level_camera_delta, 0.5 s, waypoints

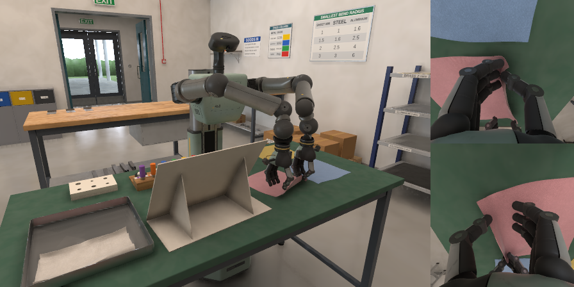R 266 490 1005, 0 100 1, -59 -1 81, 36, tips 0 -28 145, 23 26 147, 0 26 146, -23 26 147. L 397 501 1103, 0 100 0, 50 0 -86, 0, tips 0 6 142, 23 -6 145, 0 -12 146, -23 -6 145. Base. Camera 537, 0 30 95, 100 0 0

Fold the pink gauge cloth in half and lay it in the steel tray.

R515503483498481498501t500501499i500500500m500499500r500500500 L500500500500500500501t500497499i500499500m500505498r500500500
